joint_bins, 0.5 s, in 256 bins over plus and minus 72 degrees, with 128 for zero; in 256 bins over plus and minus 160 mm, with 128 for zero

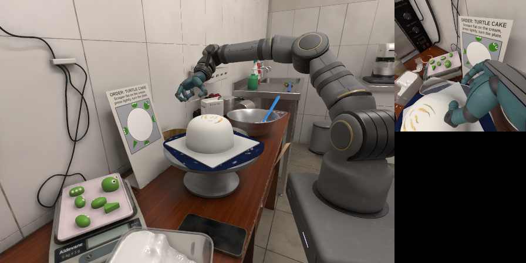R joints -104 -48 -117 70 12 84 -12, 465 -141 1051, -32 76 -57, 94 21 -25, 24, tips 13 15 91, 13 64 92, 5 38 52. Torso joints 488. Base. Camera 324 469 1182, 20 -91 -35, -98 -20 -3

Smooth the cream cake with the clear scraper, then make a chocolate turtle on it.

119 114 121 123 148 121 181 27 129 133 126 130 123 126 128 128 128 128 128 128 128
